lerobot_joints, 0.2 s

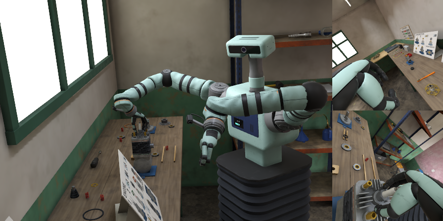R joints 89 84 -96 85 -131 147 -56, 380 -477 242, 0 0 -100, -98 -22 0, 36, tips 13 15 104, 20 63 105, 6 64 105. L joints 123 83 -112 105 -150 95 -95, 550 403 413, 41 11 -91, -44 -85 -30, 13, tips 14 -21 91, 14 -57 91, 6 -36 62. Torso joints 330. Base. Camera 1076 1280 886, -42 -86 -28, -89 45 -7
{"right_j1.pos": 89.1, "right_j2.pos": 84.2, "right_j3.pos": -96.2, "right_j4.pos": 85.0, "right_j5.pos": -131.1, "right_j6.pos": 146.6, "right_j7.pos": -56.3, "right_grip.pos": 45, "right_thumb_x.pos": 12.7, "right_thumb_y.pos": 15.2, "right_thumb_z.pos": 104.1, "right_index_x.pos": 20.5, "right_index_y.pos": 63.5, "right_index_z.pos": 105.1, "right_middle_x.pos": 5.7, "right_middle_y.pos": 64.5, "right_middle_z.pos": 105.4, "left_j1.pos": 123.1, "left_j2.pos": 82.5, "left_j3.pos": -112.4, "left_j4.pos": 104.6, "left_j5.pos": -149.5, "left_j6.pos": 95.2, "left_j7.pos": -95.0, "left_grip.pos": 16, "left_thumb_x.pos": 14.2, "left_thumb_y.pos": -21.5, "left_thumb_z.pos": 90.9, "left_index_x.pos": 14.2, "left_index_y.pos": -57.2, "left_index_z.pos": 91.5, "left_middle_x.pos": 5.6, "left_middle_y.pos": -36.1, "left_middle_z.pos": 62.1, "t1.pos": 330.4, "forward.pos": 0.0, "left.pos": 0.0, "turn_left.pos": 0.0}

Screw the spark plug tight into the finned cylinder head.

{"right_j1.pos": 93.7, "right_j2.pos": 86.4, "right_j3.pos": -100.6, "right_j4.pos": 96.2, "right_j5.pos": -137.7, "right_j6.pos": 140.0, "right_j7.pos": -67.7, "right_grip.pos": 46, "right_thumb_x.pos": 12.5, "right_thumb_y.pos": 14.8, "right_thumb_z.pos": 104.1, "right_index_x.pos": 20.5, "right_index_y.pos": 63.5, "right_index_z.pos": 105.1, "right_middle_x.pos": 5.7, "right_middle_y.pos": 64.5, "right_middle_z.pos": 105.4, "left_j1.pos": 123.1, "left_j2.pos": 82.5, "left_j3.pos": -112.3, "left_j4.pos": 104.7, "left_j5.pos": -149.5, "left_j6.pos": 95.2, "left_j7.pos": -95.0, "left_grip.pos": 16, "left_thumb_x.pos": 14.1, "left_thumb_y.pos": -21.5, "left_thumb_z.pos": 90.9, "left_index_x.pos": 14.2, "left_index_y.pos": -57.6, "left_index_z.pos": 91.6, "left_middle_x.pos": 5.6, "left_middle_y.pos": -36.4, "left_middle_z.pos": 61.8, "t1.pos": 330.4, "forward.pos": 0.0, "left.pos": 0.1, "turn_left.pos": 0.0}
